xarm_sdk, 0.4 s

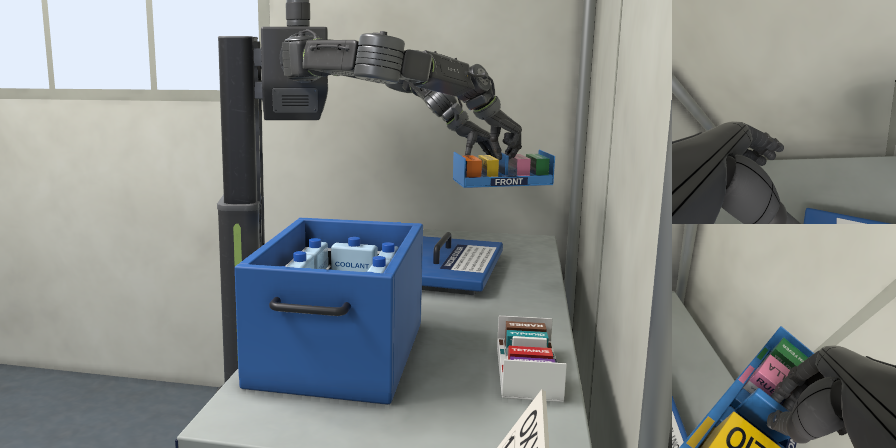R 554 -251 329, -1 10 -99, 100 10 0, 3, tips 11 31 104, 19 46 105, 4 46 105, -9 36 47, -18 36 42. L 554 -20 281, 10 -34 -94, -96 -28 0, 81, tips 13 11 103, 18 -90 104, 3 -90 105, -10 -90 102, -24 -88 86. Base. Camera 135 -2031 580, 1 97 -23, 100 -1 0
right.set_servo_cartesian([554.2, -251.4, 329.2, 180.0, -6.1, 95.7])
right.set_gripper_position(30)
right.move_thumb(11.2, 30.8, 104.5)
right.move_index(18.9, 46.2, 105.2)
right.move_middle(3.8, 46.2, 105.3)
right.move_ring(-8.7, 36.1, 46.7)
right.move_little(-18.5, 35.6, 42.4)
left.set_servo_cartesian([553.5, -20.1, 281.1, -179.8, -20.7, -73.9])
left.set_gripper_position(850)
left.move_thumb(12.5, 10.8, 103.1)
left.move_index(17.9, -89.7, 104.0)
left.move_middle(3.4, -89.6, 105.1)
left.move_ring(-10.3, -90.4, 102.4)
left.move_little(-23.6, -87.8, 85.8)
base.move(0.0, 0.0, 0.0)

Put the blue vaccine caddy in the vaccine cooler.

right.set_servo_cartesian([552.6, -250.9, 331.3, 180.2, -5.6, 95.7])
right.set_gripper_position(0)
right.move_thumb(12.9, 50.8, 96.5)
right.move_index(17.2, 35.6, 100.6)
right.move_middle(4.4, 37.0, 100.4)
right.move_ring(-8.9, 35.4, 47.2)
right.move_little(-18.1, 35.7, 42.3)
left.set_servo_cartesian([552.1, -19.5, 282.0, -179.8, -20.8, -73.9])
left.move_thumb(12.6, 10.1, 103.3)
left.move_index(17.9, -89.7, 104.1)
left.move_middle(3.4, -90.1, 104.9)
left.move_ring(-10.3, -89.9, 102.2)
left.move_little(-23.7, -87.7, 85.7)
base.move(0.0, 12.8, -14.7)
